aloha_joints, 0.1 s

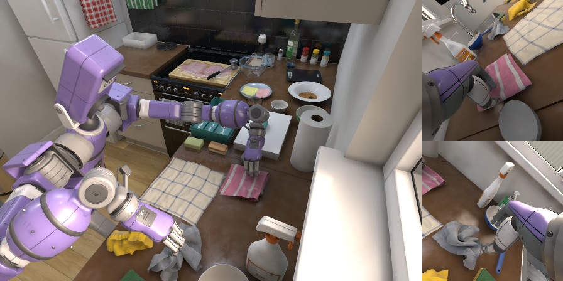R joints 141 70 -83 116 -99 85 -133, 500 -270 173, 0 0 -100, 100 0 0, 55, tips 15 12 124, 21 82 125, 4 82 125, -13 82 122. L joints 108 20 -45 38 91 -91 -81, 662 143 29, 12 -10 -99, 5 99 -9, 25, tips 15 -27 125, 21 -67 125, 4 -67 125, -12 -68 122. Torso joints 370. Base. Camera 724 -506 754, -24 71 -66, 96 29 -5
[1.887, 0.356, -0.784, 0.664, 1.589, -1.587, -1.422, 0.27, 0.015, -0.027, 0.125, 0.021, -0.067, 0.125, 0.004, -0.067, 0.125, -0.012, -0.068, 0.122, 2.463, 1.213, -1.453, 2.032, -1.732, 1.476, -2.319, 0.58, 0.015, 0.012, 0.124, 0.021, 0.082, 0.125, 0.004, 0.082, 0.125, -0.013, 0.082, 0.122, 0.370, 0.000, 0.000, 0.000]

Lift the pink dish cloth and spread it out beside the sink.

[1.869, 0.358, -0.782, 0.671, 1.585, -1.577, -1.429, 0.27, 0.015, -0.026, 0.125, 0.021, -0.067, 0.125, 0.004, -0.067, 0.125, -0.012, -0.069, 0.122, 2.463, 1.213, -1.453, 2.032, -1.732, 1.476, -2.320, 0.57, 0.015, 0.011, 0.124, 0.020, 0.082, 0.125, 0.004, 0.081, 0.125, -0.012, 0.082, 0.122, 0.370, 0.000, 0.000, 0.000]
